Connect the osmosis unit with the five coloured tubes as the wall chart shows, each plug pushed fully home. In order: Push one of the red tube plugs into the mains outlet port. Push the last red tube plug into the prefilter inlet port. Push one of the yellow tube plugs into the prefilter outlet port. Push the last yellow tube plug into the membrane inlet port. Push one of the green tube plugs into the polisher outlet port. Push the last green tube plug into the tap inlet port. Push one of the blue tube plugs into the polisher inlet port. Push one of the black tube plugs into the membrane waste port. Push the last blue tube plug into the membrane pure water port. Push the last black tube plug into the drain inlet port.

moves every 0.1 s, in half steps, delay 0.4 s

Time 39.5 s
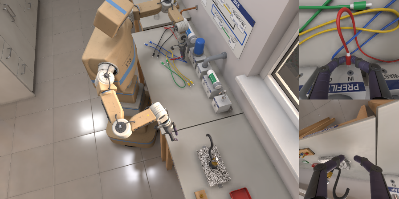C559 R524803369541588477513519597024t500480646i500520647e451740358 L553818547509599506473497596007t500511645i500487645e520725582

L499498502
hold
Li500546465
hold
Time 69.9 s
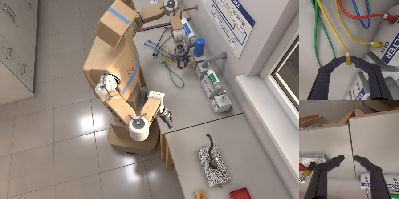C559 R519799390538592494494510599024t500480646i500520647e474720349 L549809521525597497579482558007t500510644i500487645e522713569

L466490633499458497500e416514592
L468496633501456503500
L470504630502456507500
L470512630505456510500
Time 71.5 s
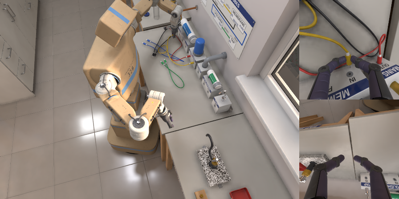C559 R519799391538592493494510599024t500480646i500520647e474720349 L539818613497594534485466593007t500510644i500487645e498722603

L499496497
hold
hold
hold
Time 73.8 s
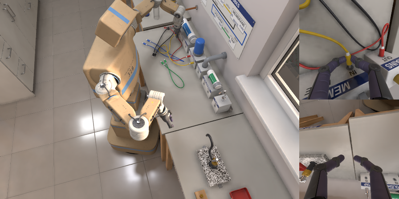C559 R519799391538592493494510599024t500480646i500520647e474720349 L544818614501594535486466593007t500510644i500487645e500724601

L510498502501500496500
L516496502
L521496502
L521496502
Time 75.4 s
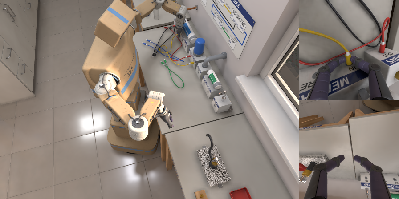C559 R518799390538592493494510599024t500480646i500520647e474720349 L547819615500594535486466593007t500510644i500487645e504724598

L499496497
L494496498
L493496497
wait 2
Lt500475485i500537476
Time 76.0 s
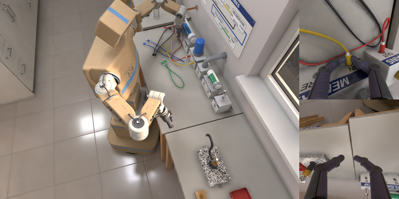C559 R519799391538592493494510599024t500480646i500520647e474720349 L547819615502594535486466593007t500510644i500487645e502724600

Lt500491496i500514494
Lt500501500i500499500
Lt500503500i500497500
Lt500504500i500496500
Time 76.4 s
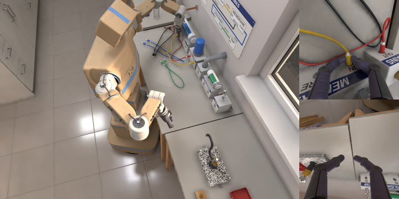C559 R519799391538592493494510599024t500480646i500520647e474720349 L547819615502594535485466593008t500511645i500487645e501724600

Lt500510500i500492500
Lt500509501i500492501
Li500495501
hold
hold
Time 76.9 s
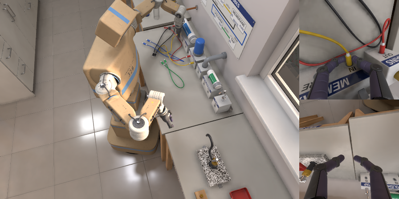C559 R519799391538592493494510599024t500480646i500520647e474719349 L546818615502594535485466593018t500517645i500482646e501724600

L498494499
L493484497
L486470492
L478454479498504495500
L476444461495510490500
L477444436491516484500
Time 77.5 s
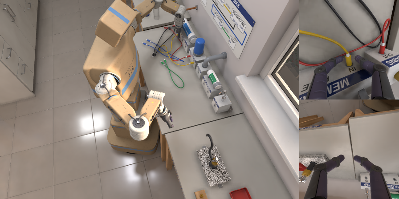C559 R519799391538592493494510599024t500480646i500520647e474720349 L546818615502594535486466593030t500523646i500477647e500724601

L485450411489524479500
L494460393488528476500t500493498i500511497
L499470384487528478500t500498500i500503500
L502476379488528480500t500490497i500515495e520486488
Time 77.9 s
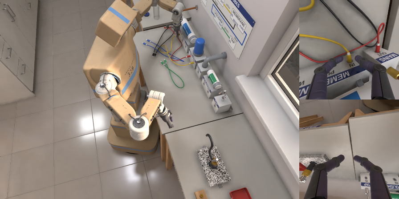C559 R519799391538592493494510599024t500480646i500520647e474719349 L543809609509594532489469594030t500523646i500477647e491721607

L502482377489528485500t500502501i500498501e536478479
L502486377489528489500
L501490374490528492500
L502494377491526496500
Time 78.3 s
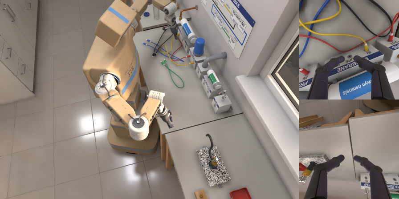C559 R519799391538592493494510599024t500480646i500520647e474720349 L542801585531593520503478597020t500519645i500482645e489720608

L503498379491526501500
L502498394492522503500e560482437
L502498406494520504500
L501496425495516502500
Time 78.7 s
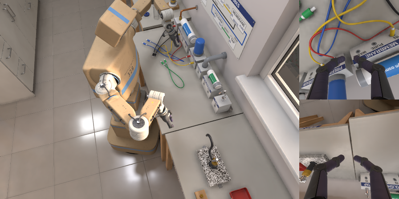C559 R519799391538592493494510599024t500480646i500520647e474719349 L543799559541591507522483596023t500521646i500481646e502716599

L499496440495514502500
L499498457
L498498471
L499496487
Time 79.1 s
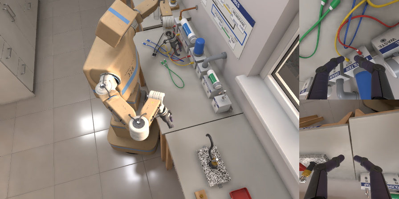C559 R519799390538592493494510599024t500480646i500520647e474720349 L544799537539592496537488592023t500521646i500481646e513713586

hold
L498498499
hold
hold
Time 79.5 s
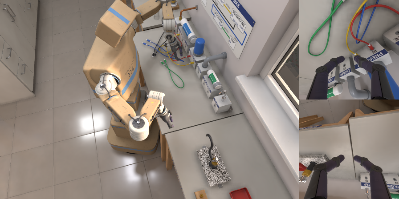C559 R519799390538592493494510599024t500480646i500520647e474720349 L544799528538592493541490591023t500521646i500481646e516712581

B500501506
B500503515
B500504526
B500506537
B499507547
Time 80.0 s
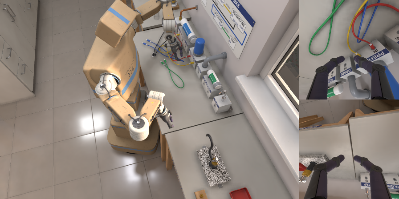C559 R519799390538592493494510599024t500480646i500520647e474720349 L544799528538592493541490591023t500521646i500481646e516712581

B499509555
B499510564
B499511569
B499512574
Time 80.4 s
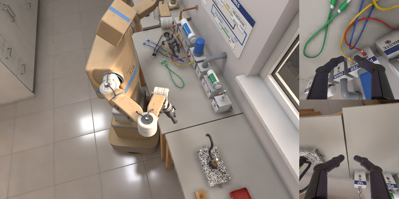C559 R526799400538592497485510598024t500480646i500520647e484720354 L539799539539592497533490594023t500521646i500481646e509712588

B499513576
B499513578
B499512579
B499512579
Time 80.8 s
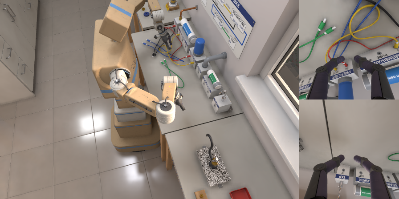C559 R541799428538592506463510592024t500480646i500520647e512720375 L522799566538592505511490599023t500521646i500481646e479712608

B499512575
B499512569
B499511563
B499509557
